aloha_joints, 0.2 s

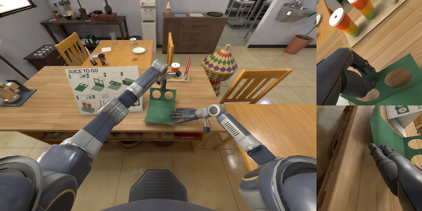R joints 69 48 -93 89 76 -58 -63, 469 -185 -19, 17 -1 -99, 29 96 4, 32, tips 56 104 75, 26 145 94, 4 156 98, -18 145 97, -40 123 85. L joints -9 69 -46 40 28 -72 32, 665 -34 94, -14 1 -99, -98 11 14, 0, tips 15 -39 123, 25 -51 125, 7 -51 125, -10 -43 56, -22 -41 51. Torso joints 563. Base. Head 0 52. Camera 109 -1 618, 61 0 -79, 0 -100 0
[-0.159, 1.198, -0.807, 0.696, 0.488, -1.263, 0.555, 0.00, 0.015, -0.039, 0.123, 0.025, -0.051, 0.125, 0.007, -0.051, 0.125, -0.010, -0.043, 0.056, -0.022, -0.041, 0.051, 1.201, 0.831, -1.615, 1.561, 1.334, -1.010, -1.099, 0.33, 0.056, 0.104, 0.075, 0.026, 0.145, 0.094, 0.004, 0.156, 0.098, -0.018, 0.145, 0.097, -0.040, 0.123, 0.085, 0.563, 0.000, 0.000, 0.000, -0.001, 0.906]

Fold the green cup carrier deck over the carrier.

[-0.063, 1.127, -0.859, 0.981, 0.450, -1.360, 0.642, 0.00, 0.017, -0.061, 0.114, 0.021, -0.038, 0.120, 0.005, -0.040, 0.119, -0.010, -0.042, 0.056, -0.021, -0.041, 0.051, 1.191, 0.828, -1.620, 1.546, 1.322, -1.006, -1.099, 0.32, 0.056, 0.104, 0.075, 0.027, 0.144, 0.096, 0.004, 0.155, 0.100, -0.018, 0.145, 0.097, -0.040, 0.123, 0.085, 0.563, 0.000, 0.000, 0.000, 0.000, 0.906]
